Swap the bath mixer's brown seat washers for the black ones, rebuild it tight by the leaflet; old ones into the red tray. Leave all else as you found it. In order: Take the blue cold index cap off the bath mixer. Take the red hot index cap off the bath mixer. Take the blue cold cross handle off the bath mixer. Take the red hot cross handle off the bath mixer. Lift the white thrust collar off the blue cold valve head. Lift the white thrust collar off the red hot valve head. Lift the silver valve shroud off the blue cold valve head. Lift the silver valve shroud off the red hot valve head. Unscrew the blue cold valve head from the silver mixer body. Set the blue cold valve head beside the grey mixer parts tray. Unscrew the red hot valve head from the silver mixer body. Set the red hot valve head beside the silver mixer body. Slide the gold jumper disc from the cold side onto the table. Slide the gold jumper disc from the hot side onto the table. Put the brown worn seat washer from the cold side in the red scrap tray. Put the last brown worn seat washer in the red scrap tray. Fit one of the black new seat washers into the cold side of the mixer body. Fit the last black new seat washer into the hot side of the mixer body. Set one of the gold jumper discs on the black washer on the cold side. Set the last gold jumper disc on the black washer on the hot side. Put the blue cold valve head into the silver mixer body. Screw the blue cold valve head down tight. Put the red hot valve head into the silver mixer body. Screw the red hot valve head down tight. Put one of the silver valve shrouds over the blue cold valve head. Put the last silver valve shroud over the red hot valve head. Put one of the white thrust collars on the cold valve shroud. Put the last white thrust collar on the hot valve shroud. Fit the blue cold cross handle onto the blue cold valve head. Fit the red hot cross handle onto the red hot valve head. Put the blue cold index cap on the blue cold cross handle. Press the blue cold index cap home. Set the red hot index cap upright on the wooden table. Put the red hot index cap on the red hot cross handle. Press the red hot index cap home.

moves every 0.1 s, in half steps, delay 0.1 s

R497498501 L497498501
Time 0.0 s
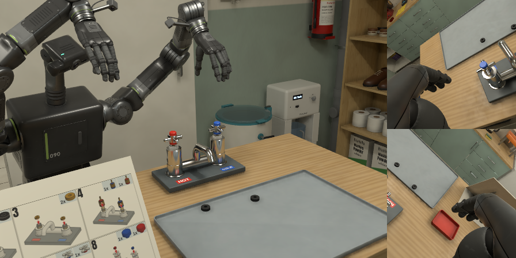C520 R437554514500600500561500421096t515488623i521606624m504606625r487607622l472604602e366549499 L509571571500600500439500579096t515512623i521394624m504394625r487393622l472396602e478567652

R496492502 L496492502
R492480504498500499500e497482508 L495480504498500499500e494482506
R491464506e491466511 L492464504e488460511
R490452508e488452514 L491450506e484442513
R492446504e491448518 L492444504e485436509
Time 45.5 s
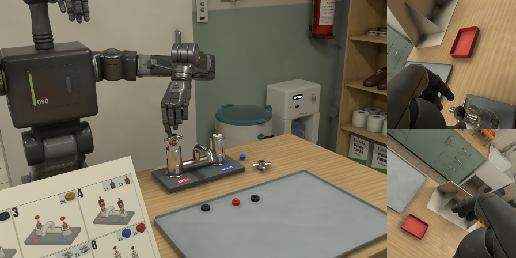C520 R429515500500600500546500411096t515488623i521606624m504606625r487607622l472604602e350508508 L481598518500600500528500596022t515479624i515427625m506457574r490460566l478461560e504572612

L497532501
L497522501t499498500i500503500
Lt499496500i500505500
L497500501500498500500t500496500i500505500
L497498501t500497500i500505500
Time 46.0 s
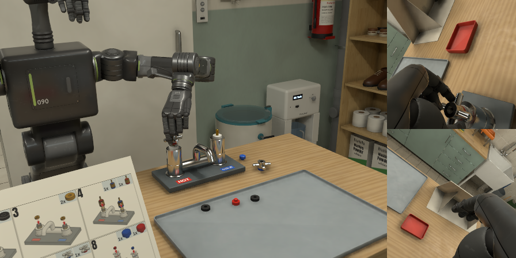C520 R429516500500600500546500411096t515488623i521606624m504606625r487607622l472604602e350508508 L481604518500600500526500596017t515476624i515430625m506457574r490460566l478461560e504574614

Lt500497500i500505500
Lt500497500i500505500
Lt500497500i500505500
Lt500496500i500505500
L497496501t501495499i501506498
L497494501t502485496i503516494m500500498r500499498l501499498
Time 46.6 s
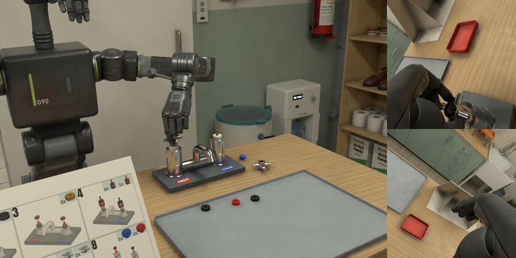C520 R429516500500600500546500411096t515488623i521606624m504606625r487607622l472604602e350508508 L481604518500600501526500597010t515472624i515437626m506457574r490460566l478461560e504574614

L497490501t503475491i505526489m500500497r500500497
L497486501t503470488i505529486m500500497r500500497l501499497
L496482502t504467486i507532484m500500497r500500497
L496478502t504464483i507535481m500500497r500500497l500500498
L497478501t505464483i507535480m500500497r500500497l500500498
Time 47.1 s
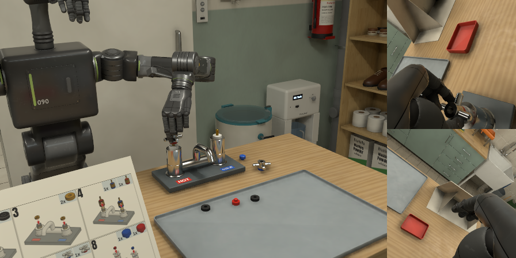C520 R429516499500600500546500411096t515488623i521606624m504606625r487607622l472604602e350508509 L481602518499600500526500597007t515470624i516439625m507456570r490460562l479460556e504574614

L497482501500500500500t504471488i506530486m500500497r500500497l500500498
L497480501t503479493i504523491m500500497r500499497l500499498
L497482501t502483494i503518493m500500497r500499497l500499498
Lt502479492i504523490m500500497l500499498
Lt502475490i504526488r500499498l500499498
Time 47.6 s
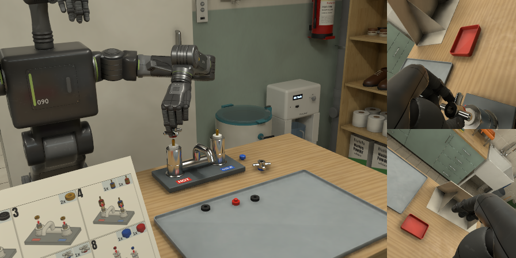C520 R429516499500600500546500411096t515488623i521606624m504606625r487607622l472604602e350508508 L481598518499600500525500597008t515470624i516438625m507456565r490459557l478459553e504573613

Lt503471488i506529486m500499498
Lt503467486i505532484r500499499
L494496498t505464483i506535480r499498499
L489490495500496500500i507535481
L478498490500492500500
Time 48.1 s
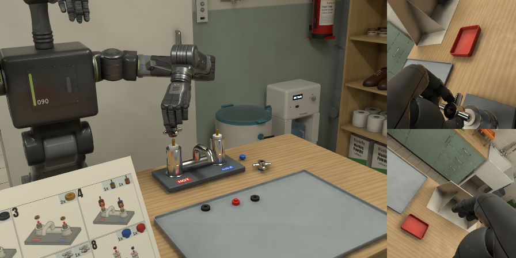C520 R429516500500600500546500411096t515488623i521606624m504606625r487607622l472604602e350508508 L480598518499600500525500597008t515470623i516439625m507455563r490457556l478458551e504573612

L463518483500486500500
L450544477500480500500
L440560471499474497500
L435568467499474497500
L433570468498474499500
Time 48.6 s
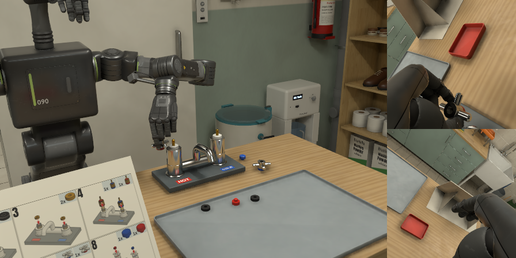C520 R429516500500600500546500411096t515488623i521606624m504606625r487607622l472604602e350508508 L470608511500600500509500600008t515470623i516439625m507455563r489457555l478458551e504576606

L436572470500474500500
L442574472500476500500
L452574478498480499500e481538456
L468566486498486499500
L483550493
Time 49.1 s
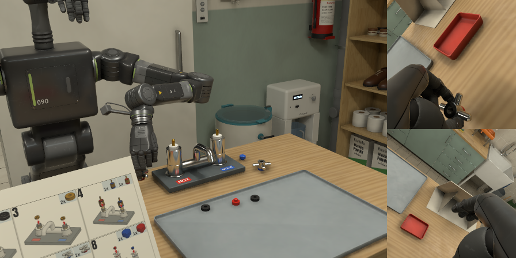C520 R429515499500600500546500411096t515488623i521606624m504606625r487607622l472604602e350508509 L456627504500600500488500599008t515470623i516439625m507455563r489457555l478458551e500586592

L494532498
L497514501t503481494i503519493
L496504502500498500500t501500500i500501500
Lt500501500i500499500
Lt500501500i500499500
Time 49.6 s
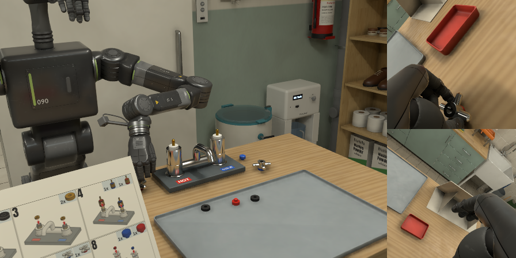C520 R429515500500600500546500411096t515488623i521606624m504606625r487607622l472604602e350508509 L455633503500600500486500599010t515471624i516437625m507455563r489457555l478458551e499590591

L497500501t500502500i500499500
Lt500502500i500498500
Lt500508500i500492500m500501504r500502504l501502502
Lt501506501m500501506l501502503
Lm499500507r500502507l501502506
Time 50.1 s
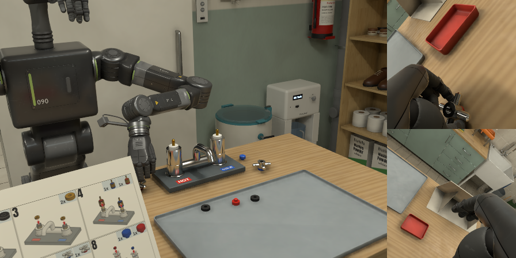C520 R429516500500600500546500411096t515488623i521606624m504606625r487607622l472604602e350508509 L455634503500600500486500599018t514477624i516431626m507456565r490458558l478460552e499590591

Lm499500506r500500504
L497498501500498500500m500500505r500500504
Ll500500502
L497494501m500500502r500500502
L497480501r500500502l500500502
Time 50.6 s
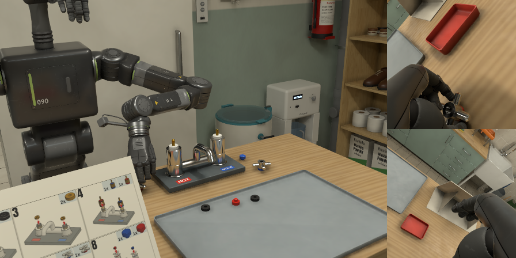C520 R429516500500600500546500411096t515488623i521606624m504606625r487607622l472604602e350508509 L455634503500600500485500599022t515479625i516428626m506456573r490459564l478461558e499590591

L497462501
L497432501r500501501
L501406503
L513400509500496500500
L531408518501490498500e513450513
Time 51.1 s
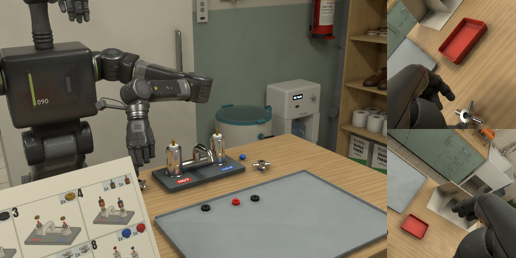C520 R429516500500600500546500411096t515488623i521606624m504606625r487607622l472604602e350508509 L455618504500600500485500599022t515479625i516428626m506457574r490460566l478461560e500585589

L556432532501484498500
L580452545500478500500
L596474554500472500500
L601482554500470500500
L600486556500472500500
